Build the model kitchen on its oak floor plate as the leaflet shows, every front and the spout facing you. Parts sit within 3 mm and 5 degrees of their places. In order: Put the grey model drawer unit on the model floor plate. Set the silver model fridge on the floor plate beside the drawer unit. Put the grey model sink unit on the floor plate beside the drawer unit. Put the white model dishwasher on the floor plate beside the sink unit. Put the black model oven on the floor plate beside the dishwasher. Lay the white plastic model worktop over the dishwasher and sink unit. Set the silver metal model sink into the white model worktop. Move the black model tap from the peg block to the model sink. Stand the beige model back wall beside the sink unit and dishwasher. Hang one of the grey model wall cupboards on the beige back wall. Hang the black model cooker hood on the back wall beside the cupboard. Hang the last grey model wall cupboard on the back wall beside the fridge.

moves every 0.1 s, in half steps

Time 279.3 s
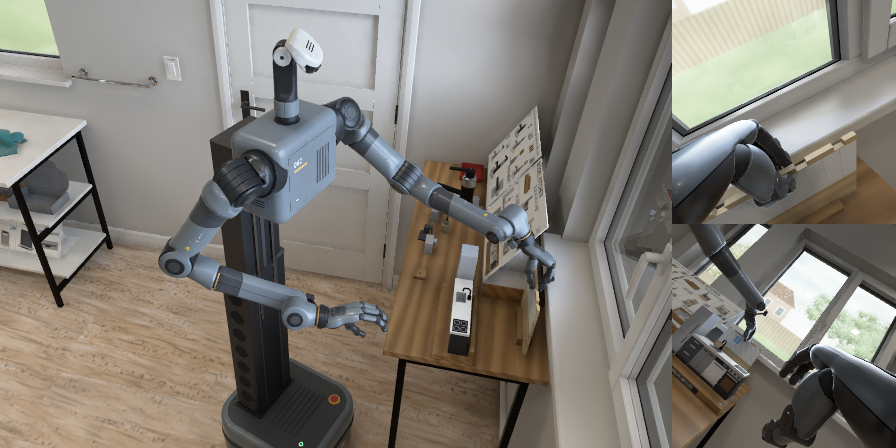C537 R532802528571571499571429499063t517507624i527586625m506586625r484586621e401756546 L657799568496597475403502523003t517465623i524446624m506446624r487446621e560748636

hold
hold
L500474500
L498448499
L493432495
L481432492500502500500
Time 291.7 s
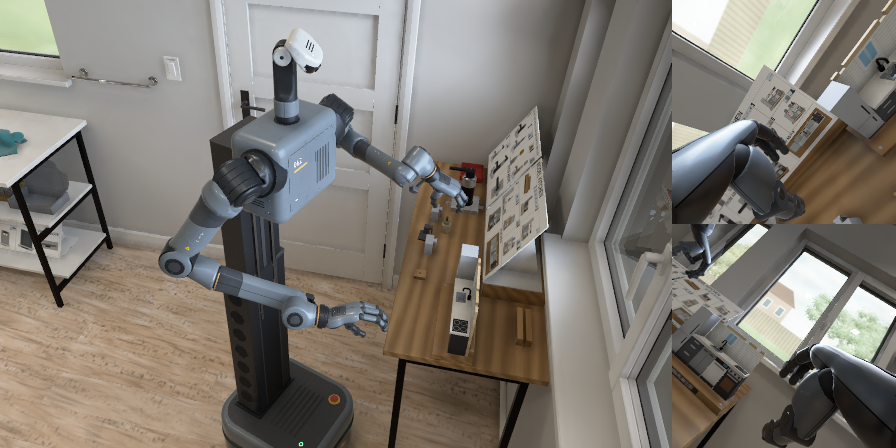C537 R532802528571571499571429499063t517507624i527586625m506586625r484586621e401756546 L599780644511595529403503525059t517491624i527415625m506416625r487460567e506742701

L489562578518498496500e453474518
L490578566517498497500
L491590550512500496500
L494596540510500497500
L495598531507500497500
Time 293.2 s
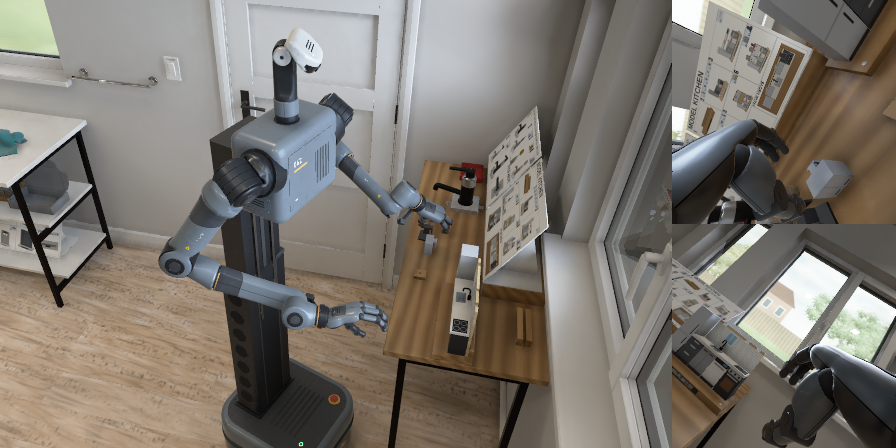C537 R532802528571571499571429499063t517507624i527586625m506586625r484586621e401756546 L595820667514588546403502524059t517491624i527415625m506416625r487460567e495746697

L500554497500498500500
L500562497
L501554498
L500548500
L498540499
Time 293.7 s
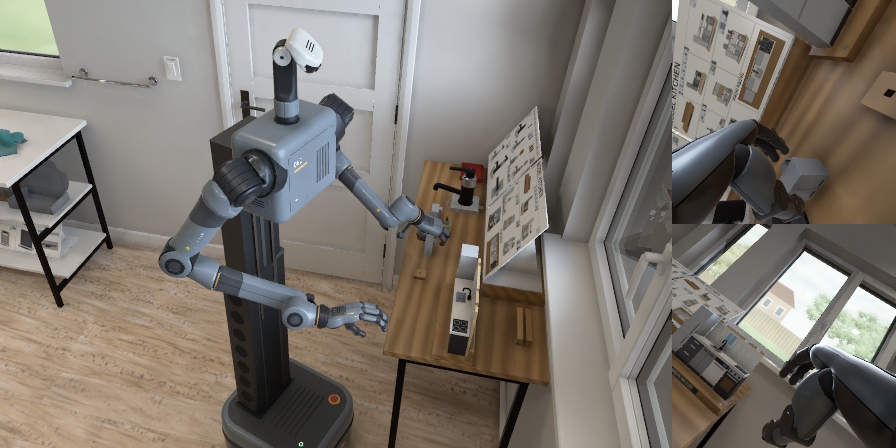C537 R532802528571571499571429499063t517507624i527586625m506586625r484586621e401756546 L595835667513588546403502523059t517491624i527415625m506416625r487460567e496752691

L500522500
L499508502
hold
Lt500498500i500503500m500503500
Lt500496500i500505500m500505500
Lm500505500
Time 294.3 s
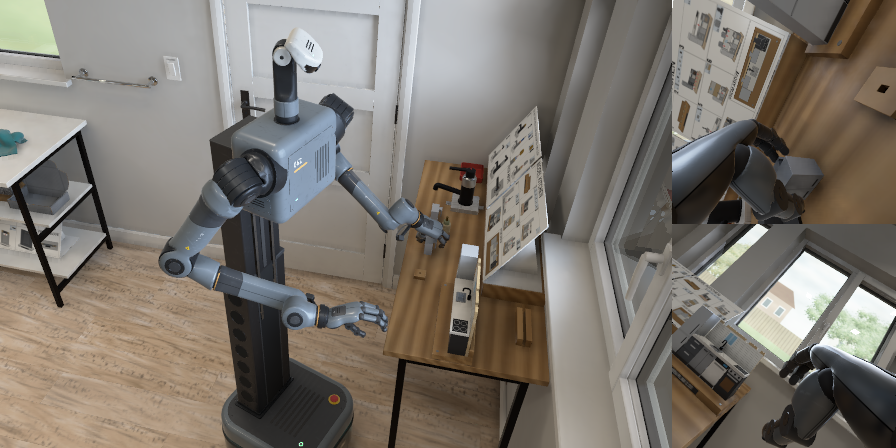C537 R532802528571571499571429499063t517507624i527586625m506586625r484586621e401756546 L595837667513588546403502524056t517490624i527418625m506418625r487460567e496753689

Lt500496500i500505500m500505500
Lt500496500i500505500m500505500
Lt500496500i500505500m500505500
Lt500496500i500505500m500505500
Lt500496500i500505500m500505500
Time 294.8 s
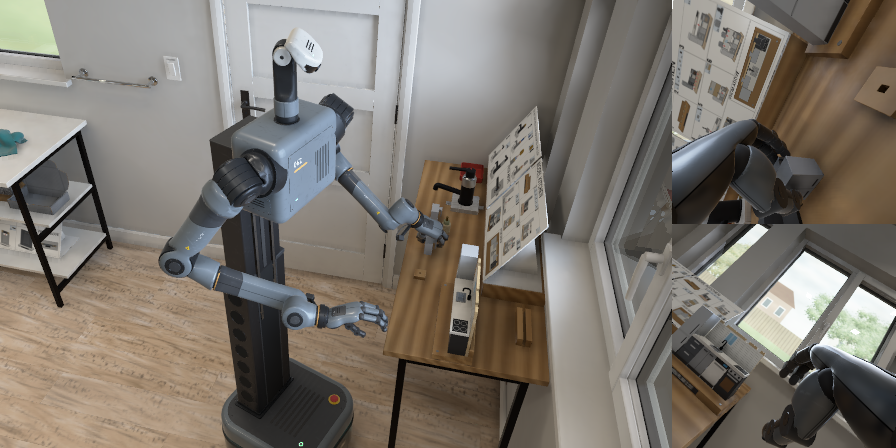C537 R532802528571571499571429499063t517507624i527586625m506586625r484586621e401756546 L595837667513588546403502524043t517485624i526425625m506425625r487460567e496753689

Lt500496500i500505500m500505500
Lt500500499i500505500m500502500
Lt500496499i500501499m500501499r500500499
Lt500490498i500502499m500503498r500500497
Lt501485498i500504499m500505498
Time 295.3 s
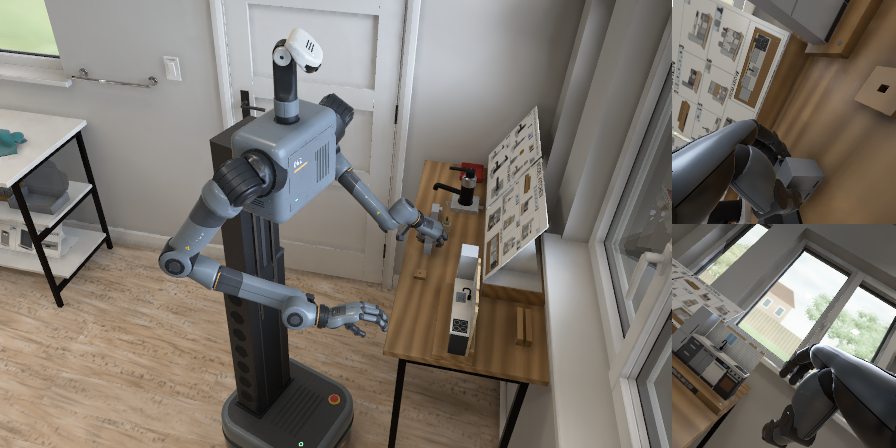C537 R532802528571571499571429499063t517507624i527586625m506586625r484586621e401756546 L595837667513588546403502524038t517483623i526428624m506428624r487460566e496753689

Li500506499r500500497
Lt501487498i499507499m500507499r500500497
Lr500500497
Lr500500497
Lr500500497
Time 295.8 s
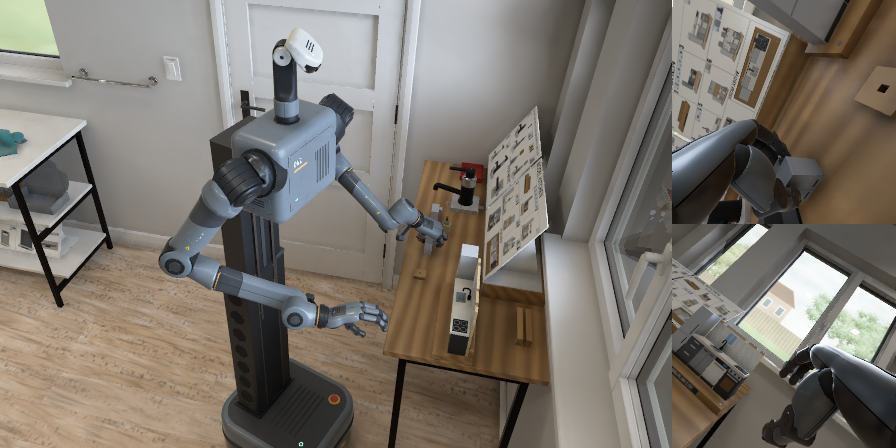C537 R532802528571571499571429499063t517507624i527586625m506586625r484586621e401756546 L595837667513588546403502524036t517481623i526428625m506429625r487460561e496753689

hold
L500496500r500499497
L501472498e501488516
L502448497e500478524
L503432490r500499499e500476524
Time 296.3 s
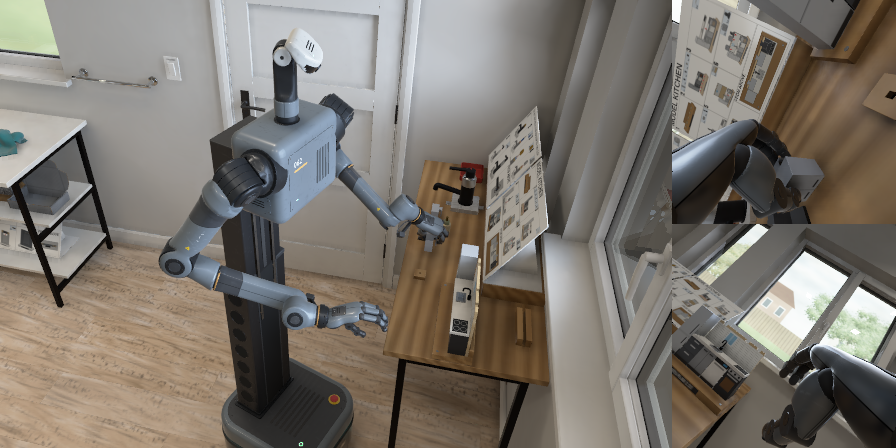C537 R532802528571571499571429499063t517507624i527586625m506586625r484586621e401756546 L595831667513588546403502524036t517481623i526428625m506429625r487459557e496751692

L506422482500498500500e502480521
L510412468e511488515
L517406456499496502500e521494508
L519402449499496502500e530500502
L520400448497496500500e537506497
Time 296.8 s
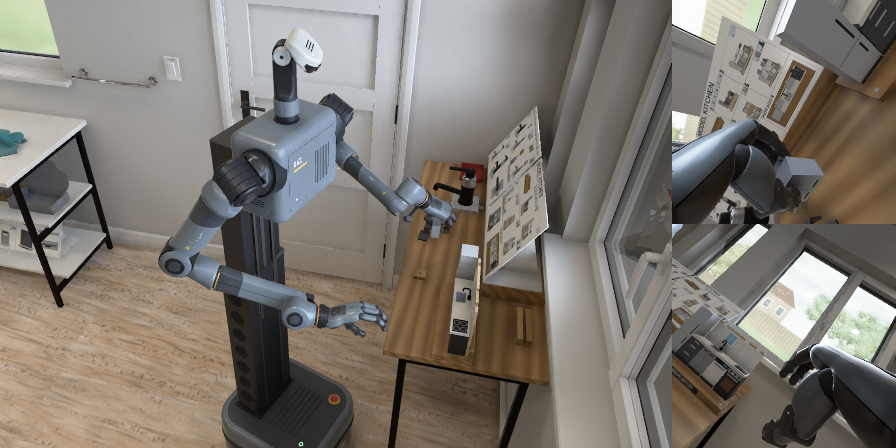C537 R532802528571571499571429499063t517507624i527586625m506586625r484586621e401756546 L598808658512589545402502521036t517481623i526428625m506429625r487458557e499748696

L520402448497496500500
L520402448499496502500
L522406442499496502500
L523416430499496502500
L524438414499496502500
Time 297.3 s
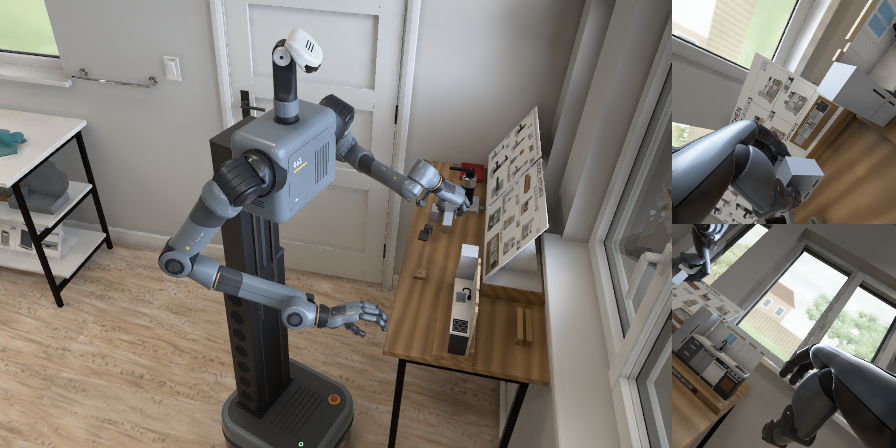C537 R532802529571571499571429499063t517507624i527586625m506586625r484586621e401756546 L603783642510590543402502518036t517481623i526428625m506429625r487458557e514753690

L525458403499498502500e590526436
L525478395498498503500e585522428
L523492391
L517500390497500500500
L514500387497502500500
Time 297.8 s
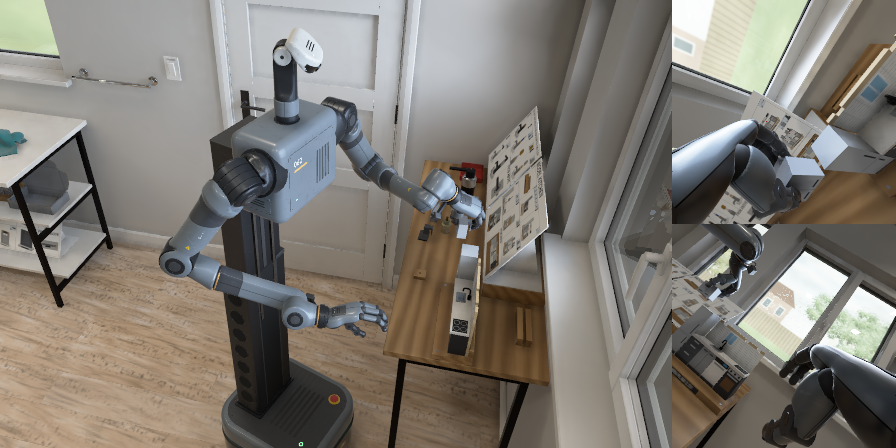C537 R532802528571571499571429499063t517507624i527586625m506586625r484586621e401756546 L609778614507590542401500516036t517481623i526428625m506429625r487458557e535759669

L508500388499504502500
L505500389500504500500
L499500387501504498500
L494500388501506498500
L488500389502506497500e529490418
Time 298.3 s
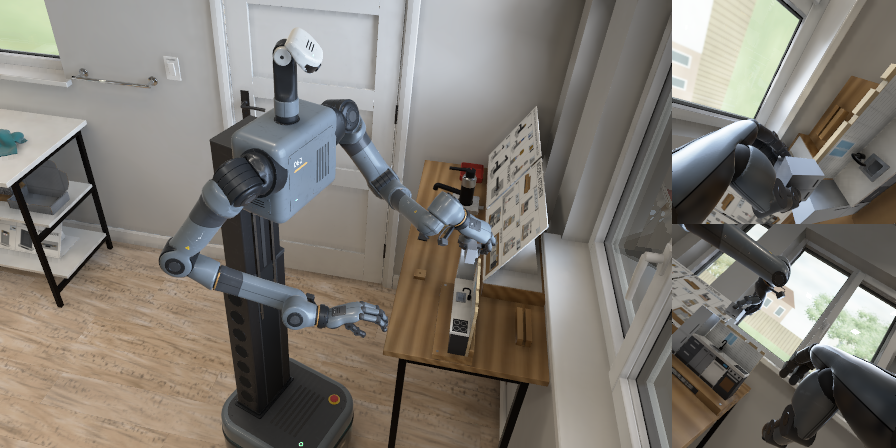C537 R532802528571571499571429499063t517507624i527586625m506586625r484586621e401756546 L610778583509590543402500520036t517481623i526428625m506429625r487458557e545760645

L482502391502506497500e522486420
L481514403502506497500
L483528420502506497500
L489542450
L495546479500504500500
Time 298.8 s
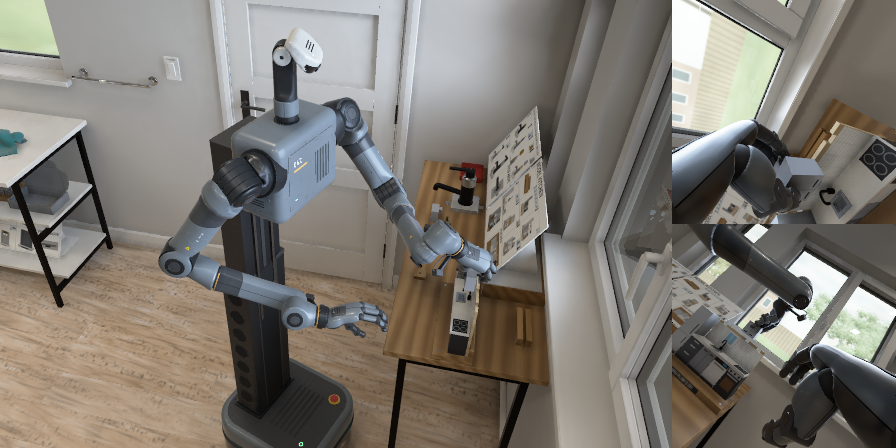C537 R532802528571571499571429499063t517507624i527586625m506586625r484586621e401756546 L606783560513588545403502524036t517481623i526428625m506429625r487458557e548758628

L500534497
L499514502
L499502502
R498500499
hold
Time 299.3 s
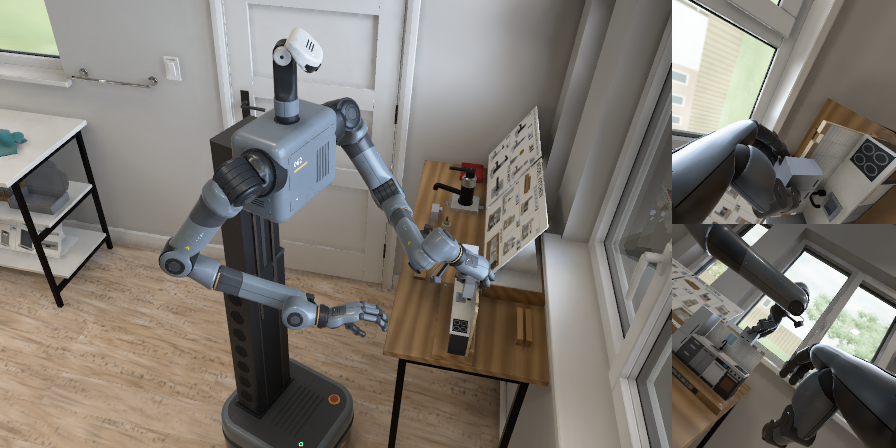C537 R532802528571571499571429499063t517507624i527586625m506586625r484586621e401756546 L606788560513588545403502525036t517481623i526428625m506429625r487458557e547758628

hold
L500500500
hold
hold
L504500498
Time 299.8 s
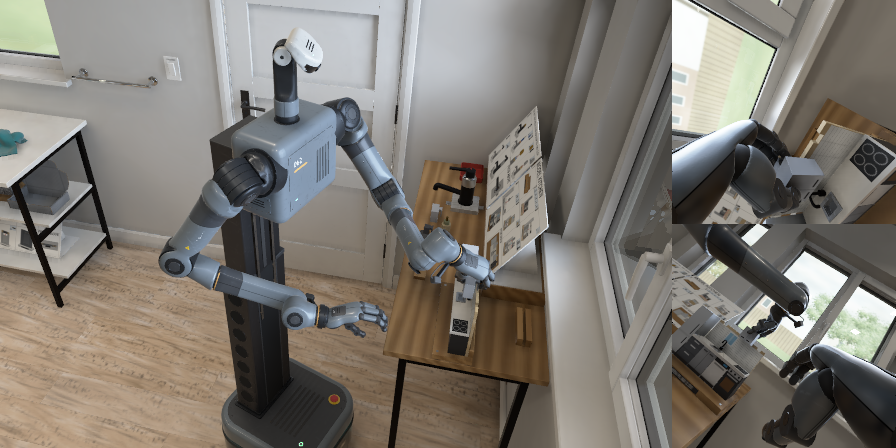C537 R532802528571571499571429499063t517507624i527586625m506586625r484586621e401756546 L606788560513588545403502525036t517481623i526428625m506429625r487458557e547758628

L507502497
L508504499
L508504499
L507504500501500498500
L507504500
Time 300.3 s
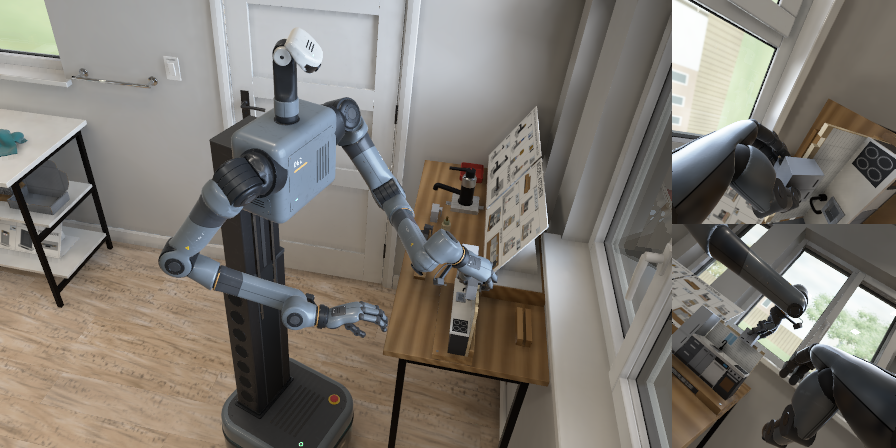C537 R532802528571571499571429499063t517507624i527586625m506586625r484586621e401756546 L608789559514588545403502525036t517481623i526428625m506429625r487458557e547758628

L508502499
L508502499
L504506498
L500508500
L500510500
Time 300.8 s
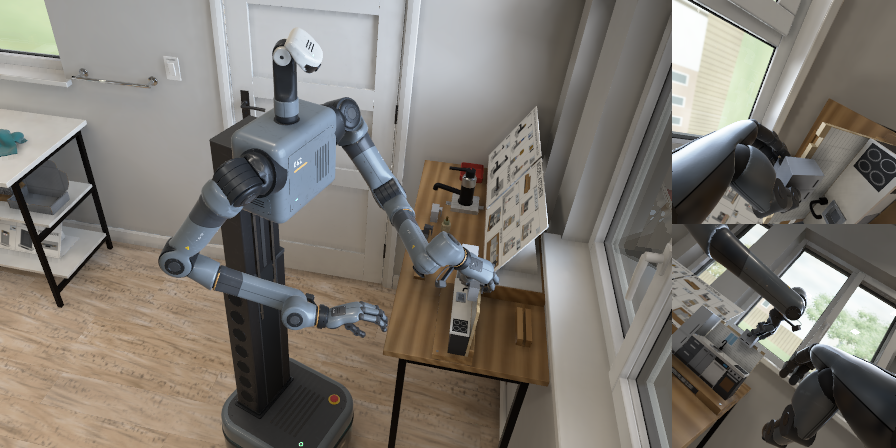C537 R532802528571571499571429499063t517507624i527586625m506586625r484586621e401756546 L609790559514588546403502525036t517481623i526428625m506429625r487458557e547757627

L502510501
L500510500
L499512502
L499512502
L500512500
